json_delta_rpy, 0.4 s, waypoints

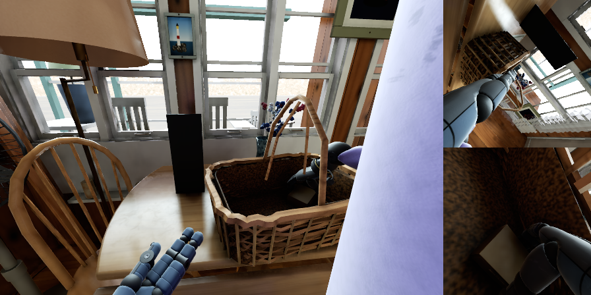R 262 -643 53, -20 -22 -95, 97 -14 -17, 83, tips 17 -13 103, 26 95 105, 7 95 105. L 346 -113 252, 15 -50 85, -13 84 52, 26, tips 51 -88 63, 26 -130 85, 7 -130 85. Head -50 20. Camera 207 -73 410, 60 -72 -34, -77 -64 0

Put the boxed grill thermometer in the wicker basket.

{"right": {"position": {"x": 1.4, "y": -1.0, "z": 151.7}, "rotation": {"roll": 0.1, "pitch": 0.0, "yaw": 0.0}, "thumb": {"thumb_x": 0.0, "thumb_y": -0.6, "thumb_z": -0.4}, "index": {"index_x": 0.0, "index_y": -0.4, "index_z": 0.3}, "middle": {"middle_x": 0.0, "middle_y": 0.2, "middle_z": -0.2}}, "left": {"position": {"x": -0.3, "y": 0.1, "z": -0.2}, "thumb": {"thumb_x": -0.4, "thumb_y": -0.3, "thumb_z": 0.1}, "index": {"index_x": 0.0, "index_y": -0.2, "index_z": -0.3}, "middle": {"middle_x": 0.0, "middle_y": 1.0, "middle_z": -0.1}}, "head": {"pan": 0.0, "tilt": -0.1}}
